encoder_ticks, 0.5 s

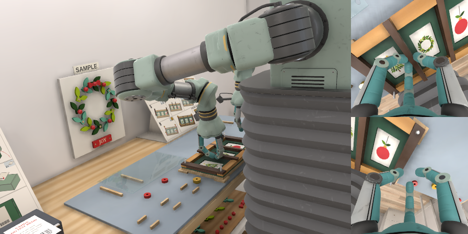R joints 89 51 -119 131 -135 81 -28, 349 -234 82, 0 0 -100, -1 -100 0, 28, tips 0 -22 147, 19 11 147, -18 11 146. L joints 78 17 -111 116 -136 72 -4, 356 -18 49, 0 -22 -98, 1 -98 22, 10, tips 0 17 147, 8 -7 145, -8 -7 145. Torso joints 428. Base. Camera -163 847 492, 59 -75 -28, -80 -59 -9
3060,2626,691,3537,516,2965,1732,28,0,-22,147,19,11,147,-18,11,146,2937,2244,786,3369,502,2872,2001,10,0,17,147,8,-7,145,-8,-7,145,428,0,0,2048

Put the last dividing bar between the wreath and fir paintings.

3059,2625,691,3537,515,2965,1734,29,0,-22,147,19,11,147,-18,11,146,2934,2244,781,3360,502,2871,1995,0,0,11,144,6,-3,143,-6,-4,143,428,0,0,2048
